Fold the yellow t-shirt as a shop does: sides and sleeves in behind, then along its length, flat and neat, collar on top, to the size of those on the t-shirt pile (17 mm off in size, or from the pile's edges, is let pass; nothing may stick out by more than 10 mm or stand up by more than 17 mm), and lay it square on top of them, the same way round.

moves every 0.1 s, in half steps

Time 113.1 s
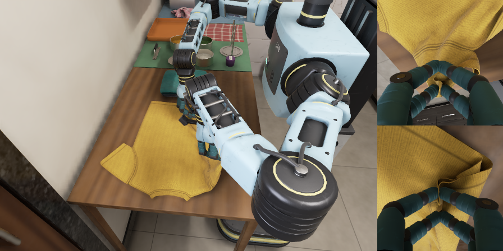C547 R500662416508597475595500530000t518493628i519505627m481505627r481495627e524586498 L518641350520597489548500588000t518503631i519494633m481492630r481507629e534577286

Ri500472480r500528480
hold
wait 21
R502496504
R502490504502502500500 L502498502
R504484508504504500500 L502498504e494492506
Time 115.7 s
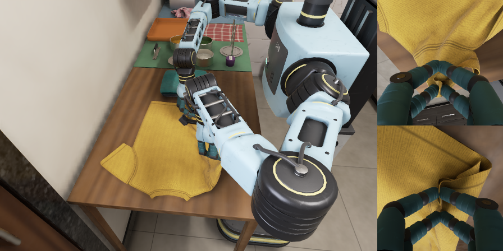C547 R500661417507597476596500530000t518493628i519505627m481505627r481495627e524586498 L518641350520597489548500588000t518503631i519494633m481492630r481507629e534577286

R506478510506506500500 L502500506e494490504
R510472514508510500500 L502500508
R512468516510512500500 L502500508
R516468518510514498500e504470502 L502498508
R518470518510514498500e506472506 L502498508
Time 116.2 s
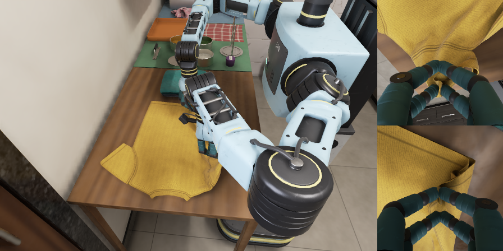C547 R502655420506598481598498522000t518493628i519505627m481505627r481495627e525582499 L518641352520597489548500588000t518503631i519494633m481492630r481507629e533576287

R522472520510516500500 L500498508
R526474520510516500500 L500498508
R528478520510516500500 L500498508
R532480518510516502500 L502496508
R534484516510514502500 L502496508
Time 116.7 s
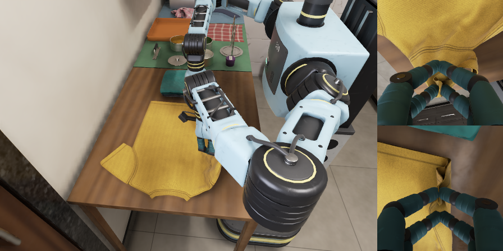C547 R508650424503599488600498509000t518493628i519505627m481505627r481495627e527577501 L518640353520597489548500588000t518503631i519494633m481492630r481507629e531575288

R536486512508514504500 L502498508502500502500
R536490510508512504500 L500498508
R538494508510512504500 L500498506
R538498508510510502500 L500498506500500502500
R536502506508510502500 L500498506
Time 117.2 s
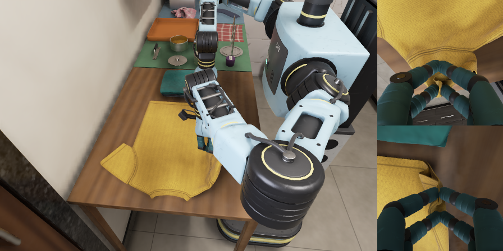C547 R515649426499600495600501500000t518493628i519505627m481505627r481495627e528574502 L517640355519598490548500588000t518503631i519494633m481492630r481507629e530575288

R536506506508510500500
R534508504508508500500e492492486 L500498504
R532512504506508498500e494494490 L500498504
R530514502506508498500 L500498504
R530518502504508498500
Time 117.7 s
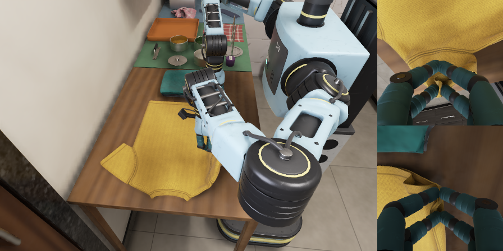C547 R522651427500600500600500494000t518493628i519505627m481505627r481495627e527573500 L517640356518598490548500588000t518503631i519494633m481492630r481507629e529574289

R526518502502506498500
R524518502500506498500 L502498502
R522516502
R518512502500504500500 L500498502
R512508502
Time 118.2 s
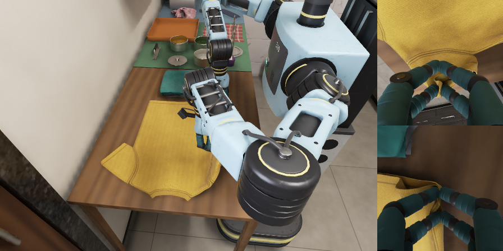C547 R526655427500600500599500490000t518493628i519505627m481505627r481495627e526574499 L517640356518598490548500588000t518503631i519494633m481492630r481507629e529574289

R508506500
hold
hold
hold
hold
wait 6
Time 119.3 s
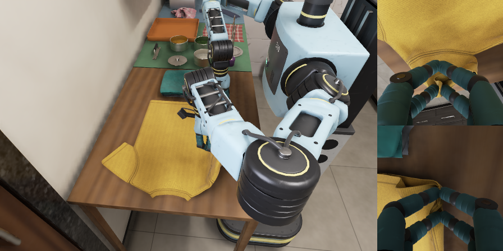C547 R527656427500600500599500489000t518494627i519505627m481505627r481495627e526575499 L516640356518598490548500588000t518503631i519494633m481492630r481507629e529574289

hold
hold
hold
hold
hold
hold
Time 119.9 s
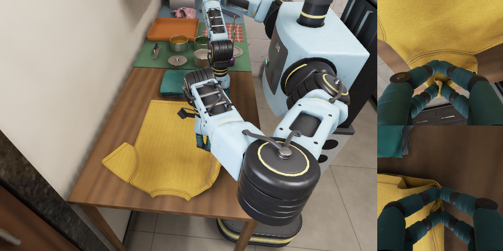C547 R527655427500600500599500489000t518494627i519505627m481505627r481495627e526575499 L516640356518598490548500588000t518503631i519494633m481492630r481507629e529574289

hold
Ri500471479
hold
hold
hold
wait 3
